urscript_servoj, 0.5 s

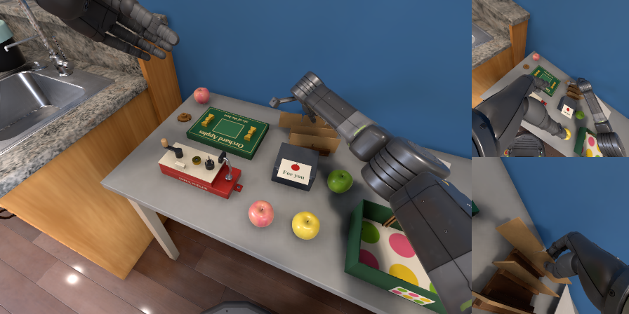R joints 74 15 -65 41 21 -68 33, 719 -279 75, -3 -42 -90, 99 -16 5, 0, tips 15 39 124, 24 53 125, 7 53 125, -9 40 60, -21 40 54. L joints 91 42 -39 114 85 -95 111, 434 97 449, 3 -81 -59, -89 -28 35, 96, tips 15 12 123, 21 -106 124, 4 -106 125, -13 -107 122, -28 -104 102. Torso joints 284. Base. Head 0 46. Camera 98 0 571, 66 0 -75, 0 -100 0
servoj([1.2920, 0.2645, -1.1263, 0.7227, 0.3658, -1.1900, 0.5683]) # right
rq_move(255) # right
set_thumb([0.015, 0.039, 0.124]) # right
set_index([0.024, 0.053, 0.125]) # right
set_middle([0.007, 0.053, 0.125]) # right
set_ring([-0.009, 0.040, 0.060]) # right
set_little([-0.021, 0.040, 0.054]) # right
servoj([1.5897, 0.7355, -0.6794, 1.9832, 1.4899, -1.6630, 1.9459]) # left
rq_move(0) # left
set_thumb([0.015, 0.012, 0.123]) # left
set_index([0.021, -0.106, 0.124]) # left
set_middle([0.004, -0.106, 0.125]) # left
set_ring([-0.013, -0.107, 0.122]) # left
set_little([-0.028, -0.104, 0.102]) # left
set_torso([0.284])
set_base([0.000, 0.000, 0.0000])
set_head([-0.0010, 0.7983])

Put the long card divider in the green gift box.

servoj([1.4072, 0.3011, -1.1221, 0.8099, 0.4398, -1.3284, 0.5059]) # right
set_thumb([0.016, 0.050, 0.121]) # right
set_index([0.023, 0.051, 0.124]) # right
set_middle([0.006, 0.047, 0.123]) # right
set_ring([-0.010, 0.041, 0.057]) # right
set_little([-0.021, 0.041, 0.051]) # right
set_head([-0.0025, 0.7990])
